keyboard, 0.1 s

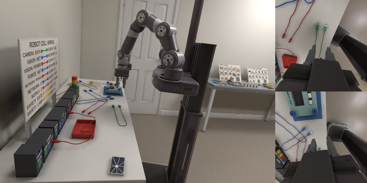R -75 333 1444, -1 100 0, 97 1 24, 36. L -82 339 1193, 0 100 -1, 97 0 25, 35. Base. Camera 1322, 3 29 96, 99 -12 0

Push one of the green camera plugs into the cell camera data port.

R> a10 f13 s5 L> a9 f22 w6
